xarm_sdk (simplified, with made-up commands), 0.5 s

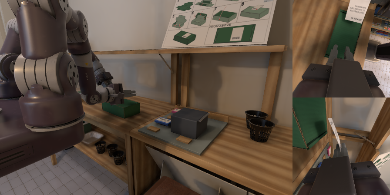R 488 -11 929, 98 -9 -15, 17 27 95, 4. L 506 178 906, 10 -60 -79, -99 -10 -5, 25. Base. Camera -79 -604 1134, 72 64 -27, 66 -75 -3
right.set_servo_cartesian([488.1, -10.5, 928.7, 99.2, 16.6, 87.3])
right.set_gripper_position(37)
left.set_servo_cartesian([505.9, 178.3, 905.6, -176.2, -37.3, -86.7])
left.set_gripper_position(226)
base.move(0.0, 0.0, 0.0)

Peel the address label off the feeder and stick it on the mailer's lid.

right.set_servo_cartesian([494.6, 42.7, 920.7, 98.2, 18.3, 87.5])
right.set_gripper_position(1)
left.set_servo_cartesian([505.9, 178.4, 905.5, -176.2, -37.3, -86.7])
base.move(0.0, 0.1, 0.0)
